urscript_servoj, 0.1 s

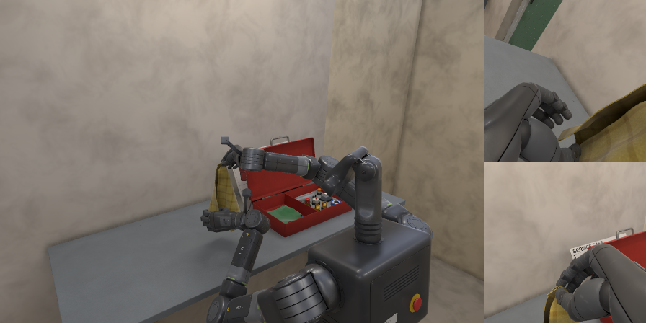R joints 116 -1 -77 77 31 -101 120, 623 68 361, 71 25 -65, 59 -72 37, 0, tips 17 45 122, 21 58 125, 4 56 125, -13 52 122, -27 54 109. L joints 53 11 -41 110 -29 -95 129, 622 120 175, 93 -25 -27, -26 -97 1, 36, tips 15 -21 124, 21 -72 126, 4 -73 125, -12 -73 122, -28 -75 109. Torso joints 207. Base. Camera -369 654 782, 78 -53 -34, -56 -83 -1
servoj([2.0305, -0.0118, -1.3385, 1.3434, 0.5472, -1.7572, 2.0968]) # right
rq_move(255) # right
set_thumb([0.017, 0.045, 0.122]) # right
set_index([0.021, 0.058, 0.125]) # right
set_middle([0.004, 0.056, 0.125]) # right
set_ring([-0.013, 0.052, 0.122]) # right
set_little([-0.027, 0.054, 0.109]) # right
servoj([0.9209, 0.1854, -0.7110, 1.9279, -0.5088, -1.6642, 2.2529]) # left
rq_move(158) # left
set_thumb([0.015, -0.021, 0.124]) # left
set_index([0.021, -0.072, 0.126]) # left
set_middle([0.004, -0.073, 0.125]) # left
set_ring([-0.012, -0.073, 0.122]) # left
set_little([-0.028, -0.075, 0.109]) # left
set_torso([0.207])
set_base([0.000, 0.000, 0.0000])

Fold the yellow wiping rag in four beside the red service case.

set_thumb([0.017, 0.056, 0.117]) # right
set_index([0.020, 0.047, 0.121]) # right
set_middle([0.004, 0.052, 0.123]) # right
set_little([-0.027, 0.055, 0.109]) # right
set_middle([0.004, -0.072, 0.125]) # left
set_little([-0.027, -0.075, 0.109]) # left
set_base([0.000, 0.000, 0.0001])
